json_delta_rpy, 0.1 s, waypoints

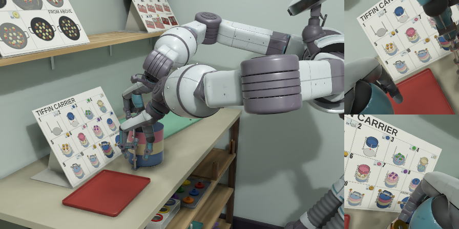R 737 151 197, 0 2 -100, 81 -59 -2, 10, tips 21 36 153, 24 78 154, 9 54 85. L 674 313 137, 0 1 -100, -100 0 0, 28, tips 21 -25 153, 22 -91 155, 9 -54 93. Base. Camera 280 1416 635, 23 -93 -29, -97 -24 1

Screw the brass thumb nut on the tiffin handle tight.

{"right": {"position": {"x": -0.9, "y": 1.8, "z": 1.0}, "rotation": {"roll": -1.1, "pitch": -0.4, "yaw": -20.5}, "grip": 0.06, "thumb": {"thumb_x": 1.1, "thumb_y": 0.1, "thumb_z": 0.0}, "index": {"index_x": 0.1, "index_y": 1.1, "index_z": 0.1}, "middle": {"middle_x": 0.0, "middle_y": 0.0, "middle_z": 1.0}}, "left": {"position": {"x": -1.3, "y": 0.4, "z": -0.8}, "rotation": {"roll": -0.2, "pitch": -0.1, "yaw": 0.4}, "grip": 0.24, "thumb": {"thumb_x": -0.3, "thumb_y": 0.3, "thumb_z": -0.1}, "index": {"index_x": 0.0, "index_y": -0.1, "index_z": 0.0}, "middle": {"middle_x": -0.1, "middle_y": 0.0, "middle_z": -0.2}}, "base": {"forward": 0.0, "left": 0.2, "turn_left": 0.0}}
